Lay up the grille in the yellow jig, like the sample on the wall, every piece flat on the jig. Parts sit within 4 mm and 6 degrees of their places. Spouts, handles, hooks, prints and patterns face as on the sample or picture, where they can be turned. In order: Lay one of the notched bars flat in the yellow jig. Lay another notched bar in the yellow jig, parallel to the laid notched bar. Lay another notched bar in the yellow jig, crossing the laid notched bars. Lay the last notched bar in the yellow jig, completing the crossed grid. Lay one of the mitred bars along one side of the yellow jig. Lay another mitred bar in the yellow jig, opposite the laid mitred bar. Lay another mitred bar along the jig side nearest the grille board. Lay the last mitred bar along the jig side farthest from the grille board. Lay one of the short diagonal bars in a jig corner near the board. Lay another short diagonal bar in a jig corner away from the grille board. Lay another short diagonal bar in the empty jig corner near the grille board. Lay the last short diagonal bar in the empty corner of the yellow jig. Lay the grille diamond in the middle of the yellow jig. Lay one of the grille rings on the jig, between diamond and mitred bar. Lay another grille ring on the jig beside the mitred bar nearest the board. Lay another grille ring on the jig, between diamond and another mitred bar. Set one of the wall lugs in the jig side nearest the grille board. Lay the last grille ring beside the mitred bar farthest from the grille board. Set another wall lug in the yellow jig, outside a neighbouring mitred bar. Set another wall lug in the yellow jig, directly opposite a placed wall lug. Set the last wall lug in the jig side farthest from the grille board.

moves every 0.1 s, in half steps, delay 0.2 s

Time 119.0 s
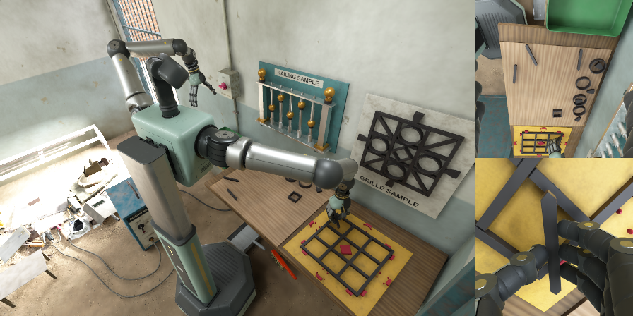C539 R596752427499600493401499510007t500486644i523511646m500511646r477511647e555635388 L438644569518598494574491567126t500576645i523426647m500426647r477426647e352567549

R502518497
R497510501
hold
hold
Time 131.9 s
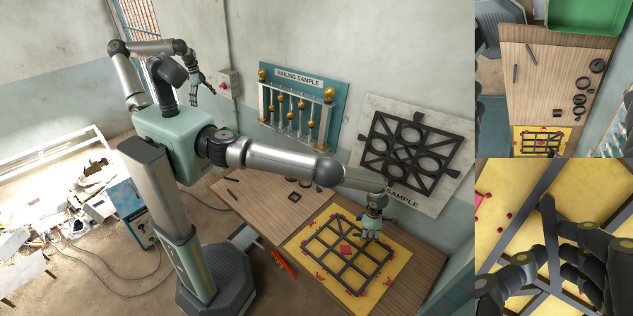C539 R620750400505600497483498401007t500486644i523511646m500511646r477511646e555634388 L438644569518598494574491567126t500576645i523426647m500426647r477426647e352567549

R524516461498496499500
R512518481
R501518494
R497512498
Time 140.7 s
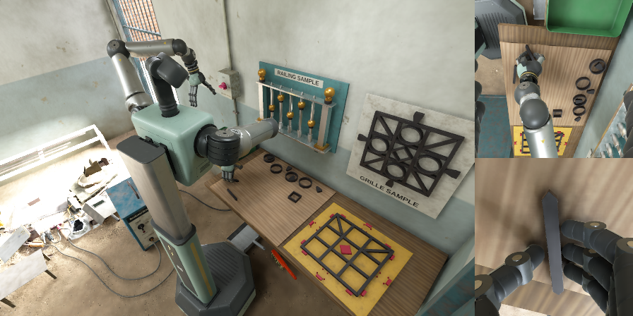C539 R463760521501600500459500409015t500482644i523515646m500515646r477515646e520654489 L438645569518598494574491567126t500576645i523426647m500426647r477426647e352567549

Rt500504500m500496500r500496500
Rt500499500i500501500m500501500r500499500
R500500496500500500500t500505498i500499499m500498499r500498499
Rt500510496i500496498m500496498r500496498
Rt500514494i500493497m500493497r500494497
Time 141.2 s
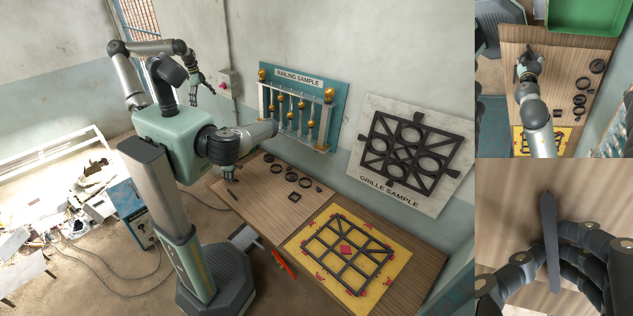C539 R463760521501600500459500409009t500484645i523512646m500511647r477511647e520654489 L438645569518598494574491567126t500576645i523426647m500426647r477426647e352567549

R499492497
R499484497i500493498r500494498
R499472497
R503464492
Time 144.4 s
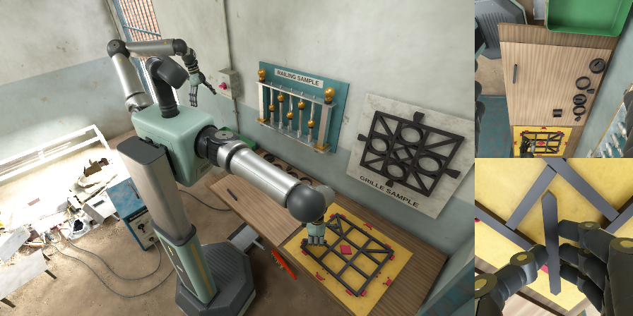C539 R562752399505600498486498401007t500486644i523511646m500511646r477511646e531628354 L438644568517598494574491567126t500576645i523426647m500426647r477426647e352567549

R497512501498500499500
hold
hold
hold
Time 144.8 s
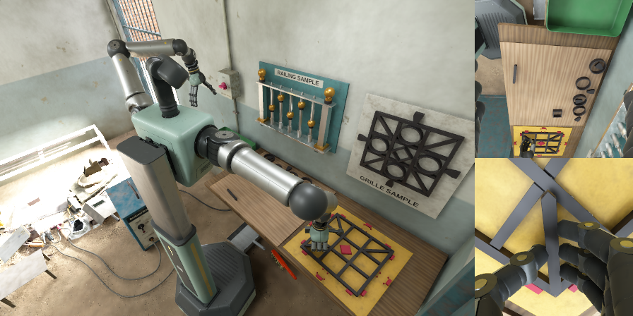C539 R564756396505600498487498401007t500486644i523511646m500511646r477511646e533628355 L438645569517598494574491567126t500576645i523426647m500426647r477426647e352567549

hold
hold
R496498502
R495498504
hold
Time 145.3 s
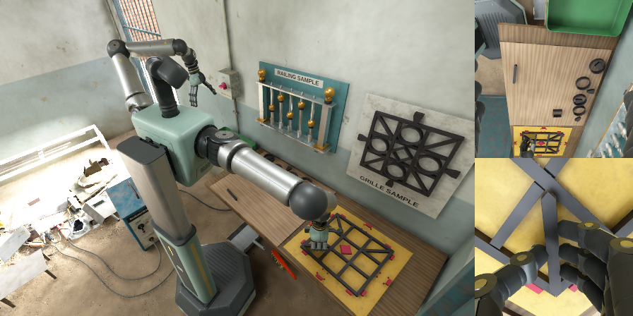C539 R564756396506600497487498401007t500486644i523511646m500511646r477511646e533628356 L438644569517598494574491567126t500576645i523426647m500426647r477426647e352567549

hold
hold
R498498499502498501500
hold
R498500499499498502500
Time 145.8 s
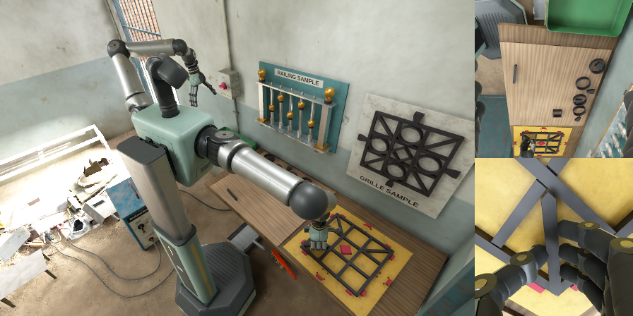C539 R563757397505600498488498401007t500486644i523511646m500511646r477511646e533628356 L438644569517598494574491567126t500576645i523426647m500426647r477426647e352567549

R497502501
R496504502500498500500
R493504500
R493504500
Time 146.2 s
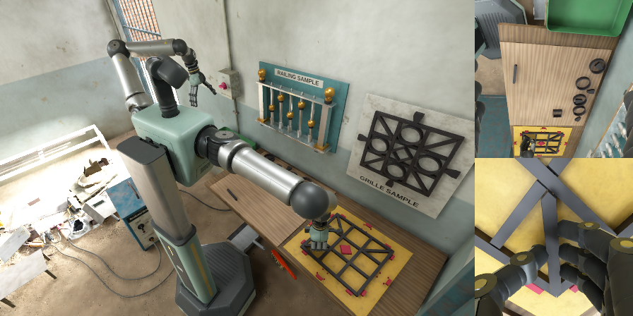C539 R564757397504600497489498401007t500486644i523511646m500511646r477511646e534629356 L438644569517598494574491567126t500576645i523426647m500426647r477426647e352567549

R493504500
R496506500502500501500
R498506499501500506500
R500506500500500507500
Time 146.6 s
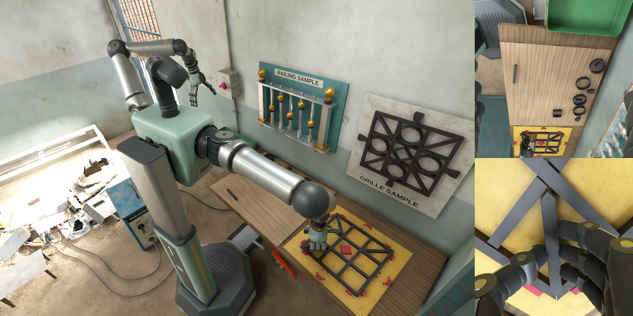C539 R563759397504600498490498401007t500486644i523511646m500511646r477511646e534629357 L438644569517598494574491567126t500576645i523426647m500426647r477426647e352567549

R499506502500500507500
R500506500
hold
hold
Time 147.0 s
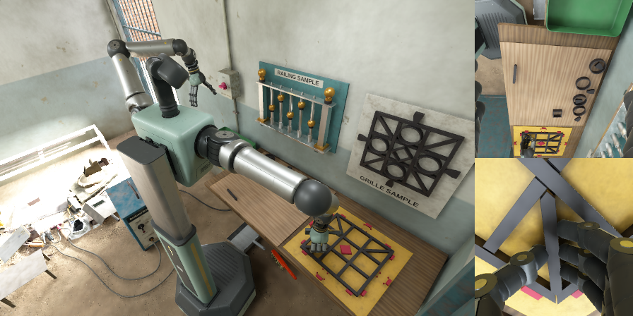C539 R563761397499600498490498401007t500486644i523511646m500511646r477511646e537630359 L438645569517598494574491567126t500576645i523426647m500426647r477426647e352567549

hold
hold
R497498501
hold
hold
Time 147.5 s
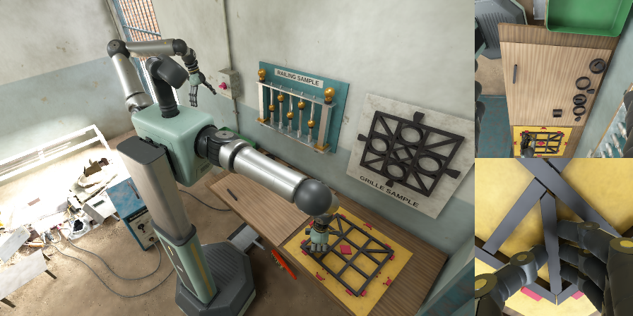C539 R563761397499600498490498401007t500486644i523511646m500511646r477511646e537630360 L438644569518598494574491567126t500576645i523426647m500426647r477426647e352567549

hold
Rt500506498i500496498m500497499r500497499
R498494499t500501500i500499500m500499500r500499500
R498490499t500499500i500501500m500501500r500501500
R497484501
R497474501t500499500i500501500m500501500r500501500
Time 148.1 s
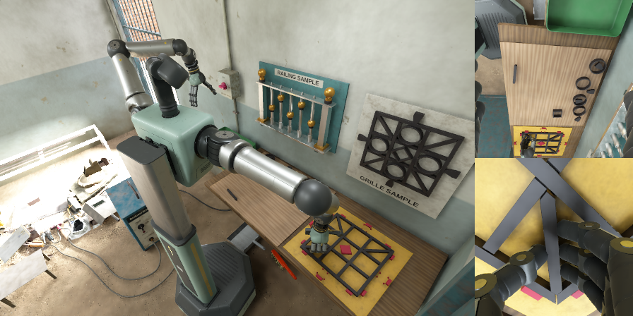C539 R563761397499600498490498401009t500485645i523512646m500512646r477512647e537630359 L438645569517598494574491567126t500576645i523426647m500426647r477426647e352567549

R494466501i500501500m500502500r500501500
R481462512500504500500t500498500i500504500m500503500r500504500
R463460529500508500500m500504500
R443466550500514500500t500498500
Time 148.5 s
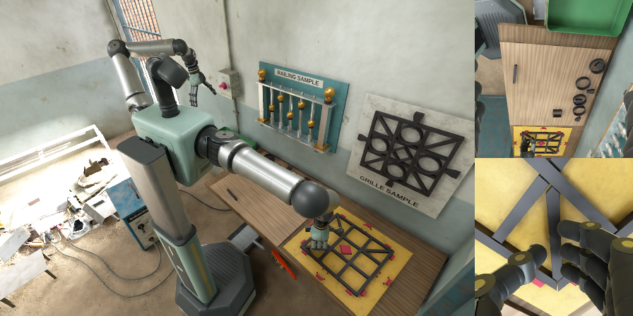C539 R563755398499600498489498401011t500484645i523513646m500513646r477513647e534628357 L438644569517598494574491567126t500576645i523426647m500426647r477426647e352567549

R430474563500518500500i500502500r500502500
R422484569500520500500t500499500e517510515
R421490571502520501500
R420494573502520501500t500499500
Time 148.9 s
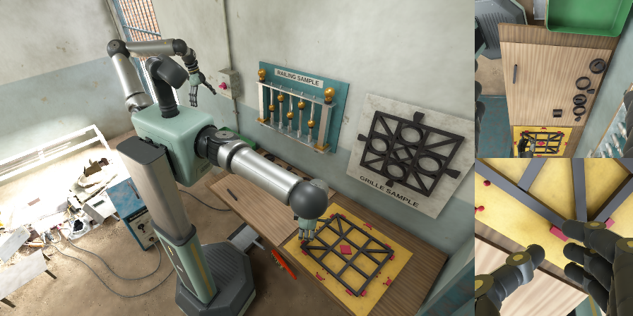C539 R550749409500600499478499402016t500482645i523516646m500516646r477516647e533627356 L438644569517598494574491567126t500576645i523426647m500426647r477426647e352567549

R418498571499520502500
R419500570500522500500
R422498569502522501500
R421498571502520501500
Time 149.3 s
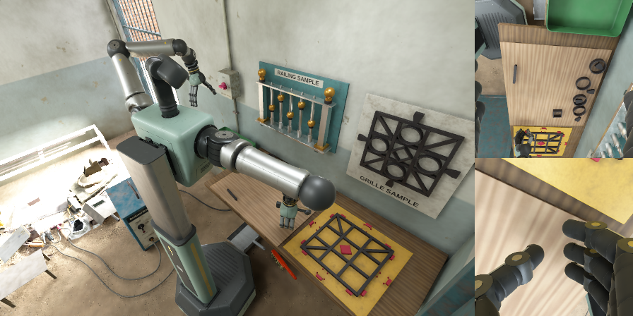C539 R534748425500600499464499407017t500482645i523517646m500517646r477517647e541631364 L438644569517598494574491567126t500576645i523426647m500426647r477426647e352567549

R418498571500520500500e560532624
R419498570499522502500e556530638
R423498570499522502500
R422500569500520500500
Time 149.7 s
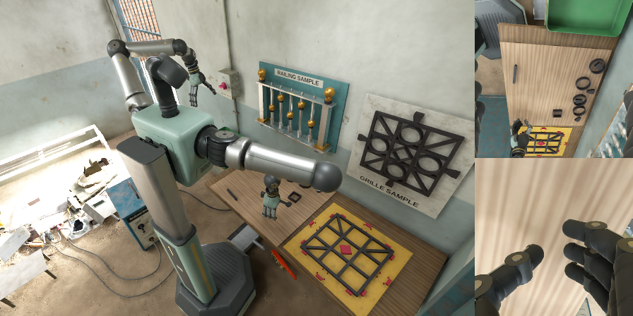C539 R517748440500600499450500413017t500481645i523517646m500517646r477517647e553637385 L438644569517598494574491567126t500576645i523426647m500426647r477426647e352567549

R419500570500520500500
R419498570500522500500
R422498569500522500500
R422498569500522500500e461524654
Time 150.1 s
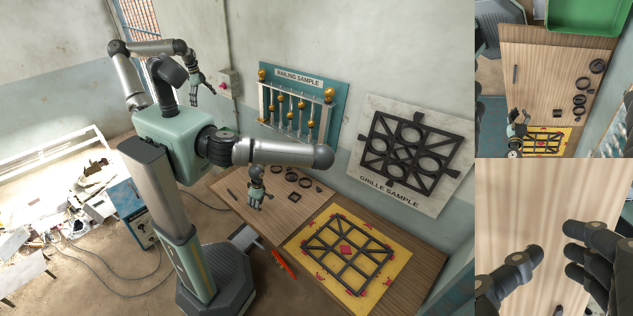C539 R500748456500600500438500422017t500481645i523517646m500517646r477517647e559645418 L438645569517598494574491567126t500576645i523426647m500426647r477426647e352567549

R419500570500522500500e447510658
R421502571500520500500e435500646
R422502569500520500500e430490631
R427506565500520500500e429488611
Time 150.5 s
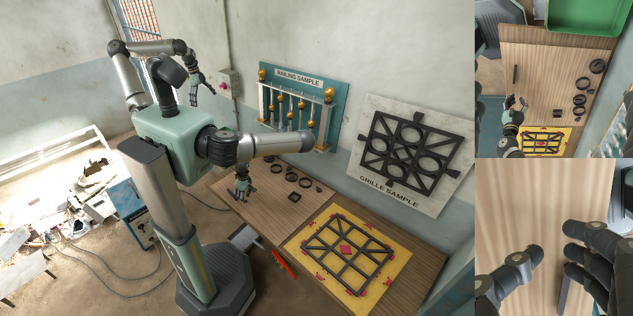C539 R483748472501600500426500433017t500481645i523517646m500517646r477517647e551650453 L438645569517598494574491567126t500576645i523426647m500426647r477426647e352567549

R434510558500518500500e434498584
R449512544500512500500e451512549
R465514530500508500500
R483518513502506501500
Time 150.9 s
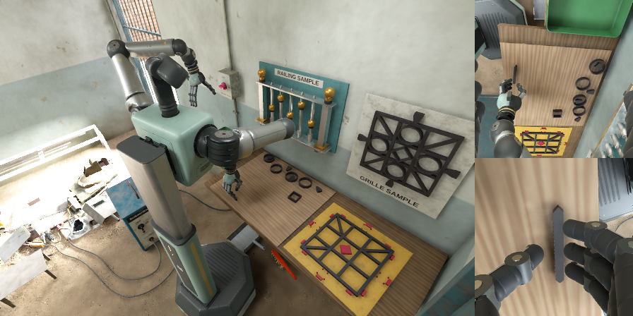C539 R468750486501600500418501443017t500481645i523517646m500517646r477517647e536649477 L438645569518598494574491567126t500576645i523426647m500426647r477426647e352567549

R496516502502502501500
R501510498
hold
hold
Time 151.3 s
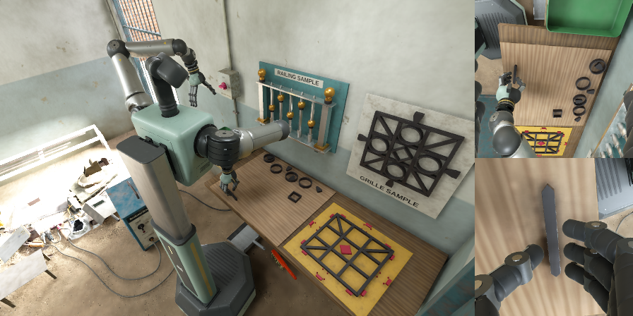C539 R465754489501600500416501446017t500481645i523517646m500517646r477517647e531653481 L438645569518598494574491567126t500576645i523426647m500426647r477426647e352567549

hold
hold
hold
R503500495
hold
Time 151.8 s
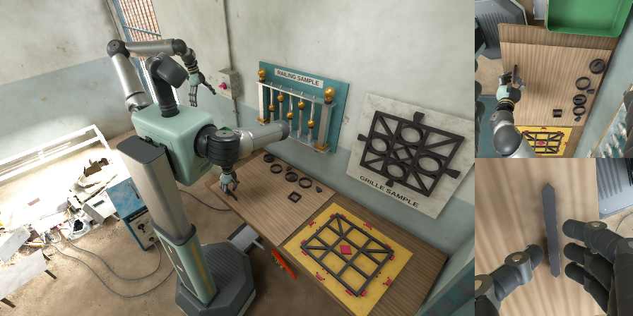C539 R465754489501600500416501446017t500481645i523517646m500517646r477517647e531653480 L438645569518598494574491567126t500576645i523426647m500426647r477426647e352567549

hold
hold
R499508497
R502516497
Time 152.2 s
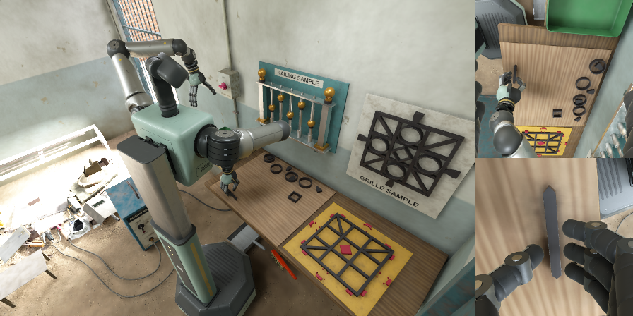C539 R465754488501600500416501446017t500481645i523517646m500517646r477517647e532653480 L438645569518598494574491567126t500576645i523426647m500426647r477426647e352567549

R502520497
R502520497
R499518497
R500512500
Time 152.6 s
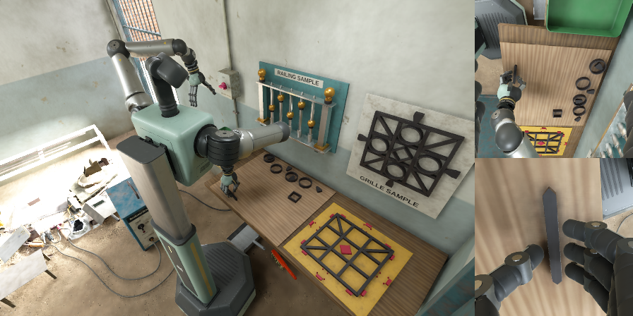C539 R465757488501600500416501446017t500481645i523517646m500517646r477517647e531655479 L438645569518598494574491567126t500576645i523426647m500426647r477426647e352567549

hold
R499500497
hold
hold
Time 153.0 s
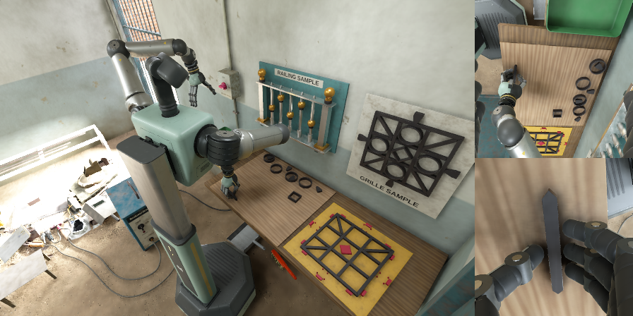C539 R465760489501600500416501446017t500481645i523517646m500517646r477517647e531657479 L438645569518598494574491567126t500576645i523426647m500426647r477426647e352567549

Rt500501500i500499500m500499500r500498500
R499500497t500505500i500496500m500496500r500495500
hold
Ri500496500m500495500r500495500
Rt500505500i500495500m500495500r500495500
Rt500499500m500495500r500495500
Rt500501500i500499500m500499500r500499500
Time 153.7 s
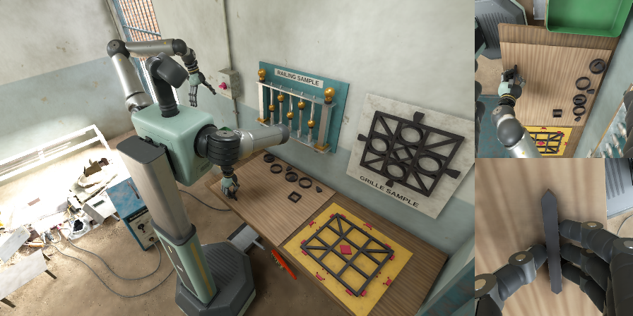C539 R465760488501600500416501446011t500485645i523513646m500513646r477513647e531657479 L438645569518598494574491567126t500576645i523426647m500426647r477426647e352567549

Rt500506498i500498499m500498499r500498499
Rt500513495i500497498m500496498r500496498
Rt500516493i500494497m500494497r500494497
R500494496r500493497
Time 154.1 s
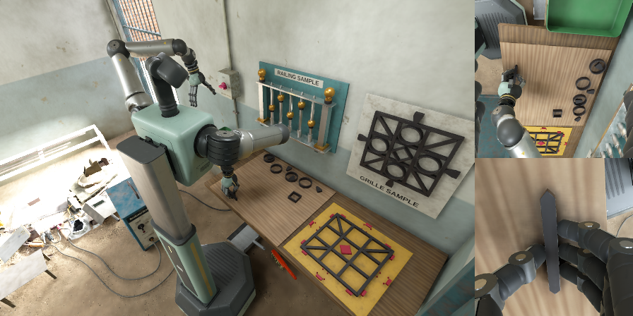C539 R465760488501600500416501446009t500485645i523512647m500511647r477511647e531657479 L438645569518598494574491567126t500576645i523426647m500426647r477426647e352567549

R500484496i500492497m500492497r500492497
R501472498
R503464495
R517464480500502500500
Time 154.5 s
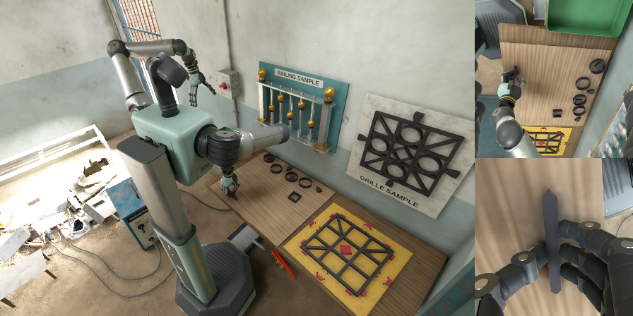C539 R465758488501600500416501446007t500487644i523512646m500511647r477511647e531656479 L438645569518598494574491567126t500576645i523426647m500426647r477426647e352567549

R536468461500506500500
R557476442500510500500e561474444
R574482423502512501500e574474414
R583490415502514501500e581476388
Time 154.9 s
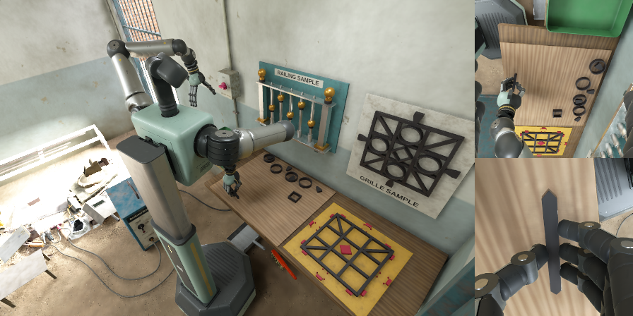C539 R471751483501600500414501448007t500487645i523512646m500511647r477511647e536652476 L437645569518598493574491567126t500576645i523426647m500426647r477426647e352567549

R585494412502514501500
R585496412500514500500
R584496413500514500500
R585498412500514500500
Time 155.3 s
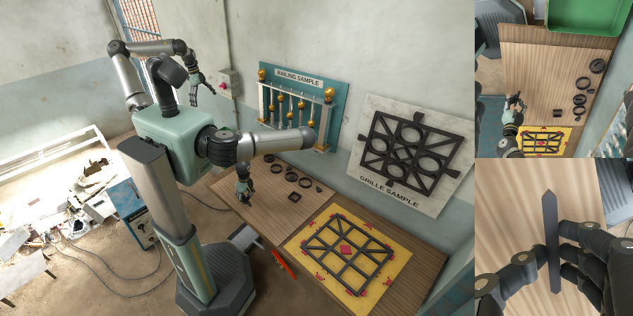C539 R489749465500600501410500457007t500487645i523512646m500511647r477511647e552647453 L438645569518598493574491567126t500576645i523426647m500426647r477426647e352567549

R586500410502514501500e508458291
R585500412503514499500
R586498415503514499500
R586498415501514498500
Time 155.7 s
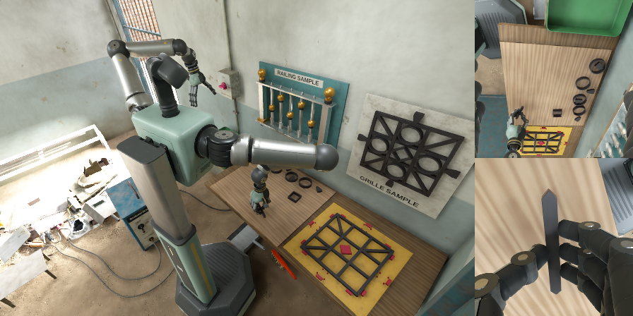C539 R507749446499600501406500467007t500487645i523512646m500511647r477511647e560640412 L438644569518598494574491567126t500576645i523426647m500426647r477426647e351567549

R587498413501514498500
R587498413500512500500e418476371
R588498411500512500500e422474402
R585498412501514498500
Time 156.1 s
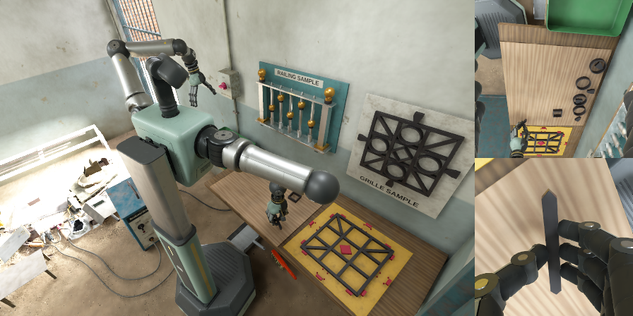C539 R526749427500600502403500477007t500487645i523512646m500511647r477511647e546633371 L438644569518598494574491567126t500576645i523426647m500426647r477426647e352567549

R587498413501514498500
R585498412501514498500
R585498412501514498500e462488470
R585498412501514498500e475498480
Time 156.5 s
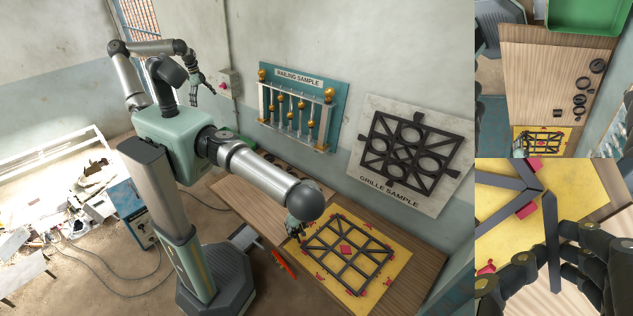C539 R545749408499600503401500487007t500487645i523512646m500511647r477511647e531627354 L438645569518598494574491567126t500576645i523426647m500426647r477426647e352567549

R584498413500514500500e486500489
R584498413498514499500e498500499
R584498413499514497500e506502506
R583502415501514498500e514504511
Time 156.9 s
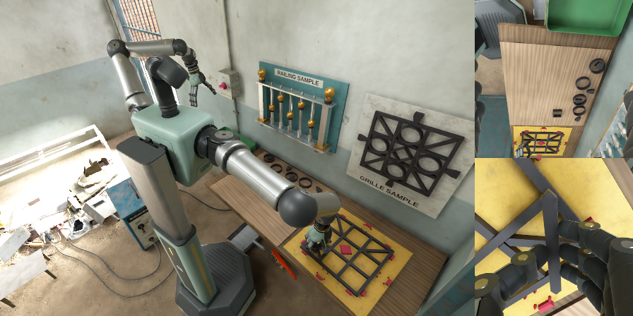C539 R564749389499600503400500497007t500487645i523512646m500511647r477511647e525626349 L438644569518598494574491567126t500576645i523426647m500426647r477426647e352567549

R581504416500514500500e525510520
R574506423500512500500
R561508436501510498500
R545512450499508497500
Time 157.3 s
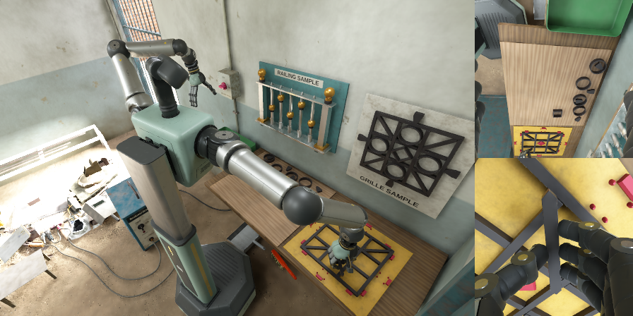C539 R582750371500600504400499508007t500487645i523512646m500511647r477511647e528627351 L438644569518598494574491567126t500576645i523426647m500426647r477426647e352567549

R530516467498506499500
R515518483
R503518495
R497510498
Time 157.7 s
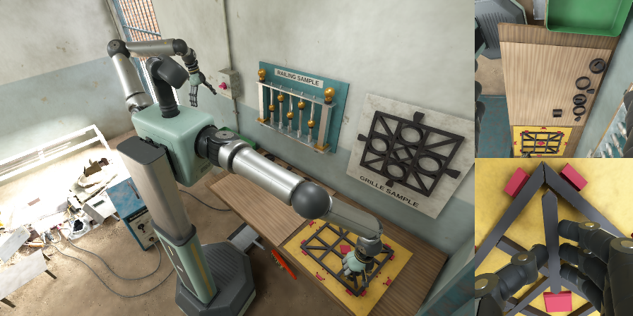C539 R591754362500600504401500513007t500487645i523512646m500511647r477511647e534629357 L438644569518598494574491567126t500576645i523426647m500426647r477426647e352567549

R496502500
hold
hold
hold
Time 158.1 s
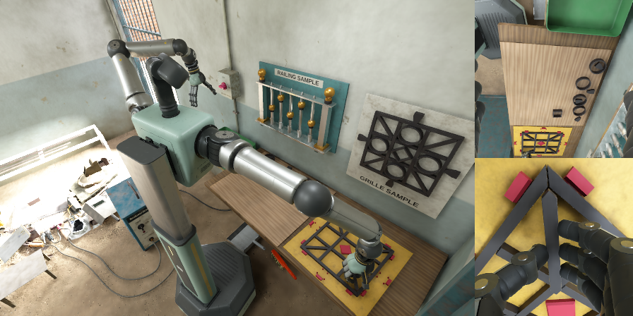C539 R591756361500600503401500513007t500487645i523512646m500511647r477511647e536630359 L438644569517598494574491567126t500576645i523426647m500426647r477426647e352567549

hold
R496498502
R495498504
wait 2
Rt500513495
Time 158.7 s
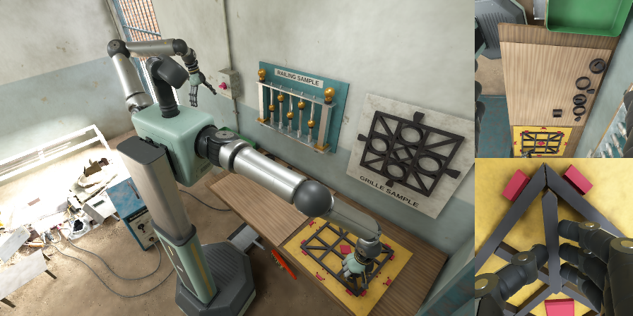C539 R591756362500600503401500513007t500487645i523512646m500511647r477511647e536630359 L438644569517598494574491567126t500576645i523426647m500426647r477426647e352567549

hold
R497496501500498500500
R499498502497496501500
R501500503497496501500
R501504503
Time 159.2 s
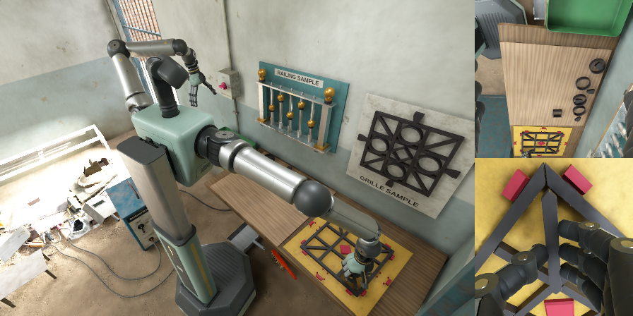C539 R591756362500600503401500513007t500487645i523512646m500511647r477511647e536630359 L438644569517598494574491567126t500576645i523426647m500426647r477426647e352567549

R498506499
R496504495
R496504495e509494508
R497504498
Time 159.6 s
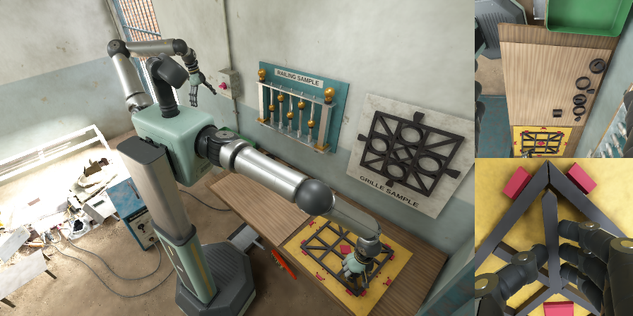C539 R592757362500600502401500511007t500487645i523512646m500511647r477511647e538630360 L438645569517598494574491567126t500576645i523426647m500426647r477426647e352567549

R496506500497500501500
R499504502494500501500
R499506502493500500500
R499508502493500500500
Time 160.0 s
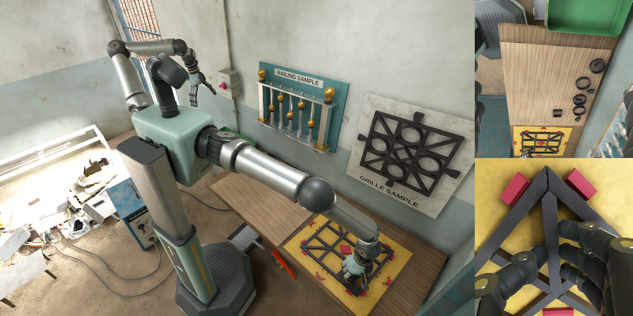C539 R591759361500600502401500511007t500487645i523512646m500511647r477511647e539630362 L438644569518598494574491567126t500576645i523426647m500426647r477426647e352567549

R497506501494500501500
R497500501
R498498499501500498500
hold
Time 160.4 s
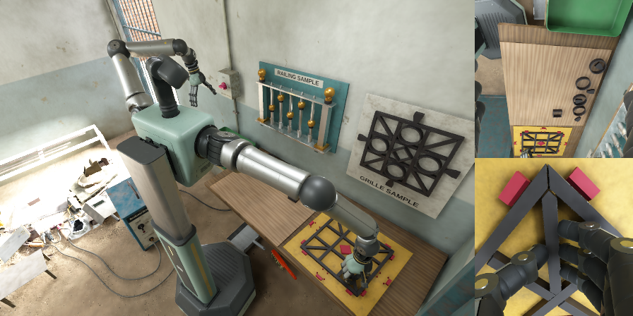C539 R591761362499600497401499511007t500487645i523512646m500511647r477511647e541631364 L438644569517598494574491567126t500576645i523426647m500426647r477426647e352567549

hold
hold
hold
hold
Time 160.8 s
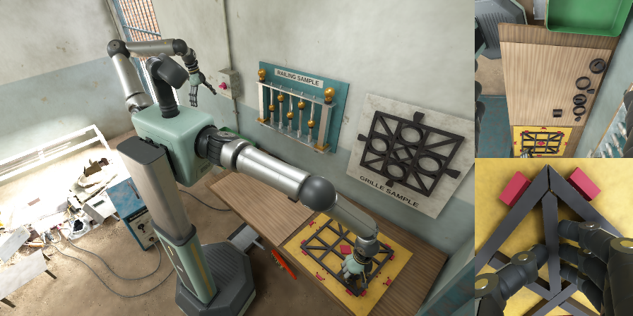C539 R592761362500600497401500511007t500487645i523512646m500511647r477511647e541631364 L438645569517598494574491567126t500576645i523426647m500426647r477426647e352567549

R496496500t500507497i500496498m500495498r500495498
R496494500t500501500i500499500m500499500r500499500
R498488499t500499500i500501500m500501500r500501500
R498482499
R497474501t500500499i500501500m500501500r500501500
R497468501t500499500i500501500m500501500r500501500
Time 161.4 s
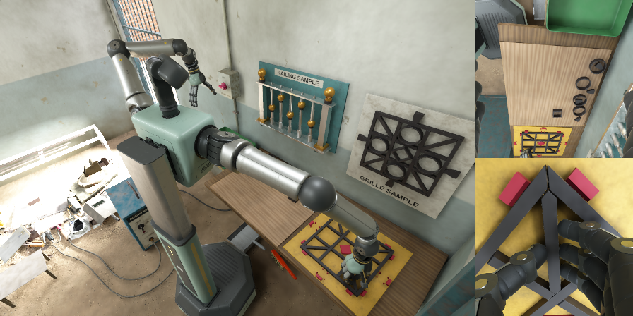C539 R591760362500600497401500511009t500485645i523512647m500512647r477511647e540630363 L438644569517598494574491567126t500576645i523426647m500426647r477426647e352567549

R497470501t500497500i500503500m500504500r500504500
R498478499t500497500
R497488501
hold
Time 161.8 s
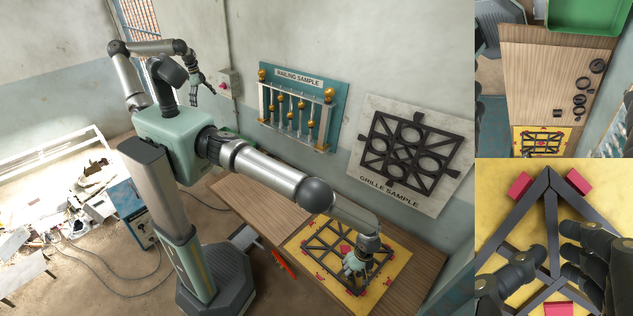C539 R591754362500600497401500511012t500484645i523514647m500513647r477513647e538628360 L438644569518598494574491567126t500576645i523426647m500426647r477426647e352567549

Ri500501500
hold
Ri500501500r500501500
Rt500492503i500513503m500508502r500514503
Rt500476506i500539504m500527505r500543503
Rt500454503i500565495m500546502r500568493
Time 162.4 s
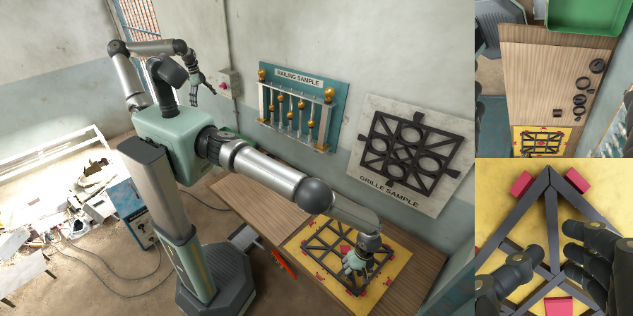C539 R591753362499600497401500511017t500482645i523516647m500516647r477516647e537628360 L438644569517598494574491567126t500576645i523426647m500426647r477426647e352567549

Rt500452499i500571482m500545499r500569482
Rt500460495i500552479m500535495r500548480
Rt500477494
Rt500488496r500512491
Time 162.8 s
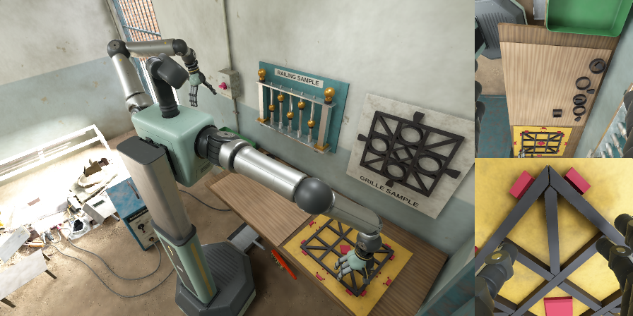C539 R591753362499600497401500511090t500448651i523574647m500555651r477576646e537628360 L438644569517598494574491567126t500576645i523426647m500426647r477426647e352567549

Rt500495498i500504496
R497496501t500499499m500499500
R495492508500502500500t500504499m500495499
R490484520500504500500t500508500m500492500
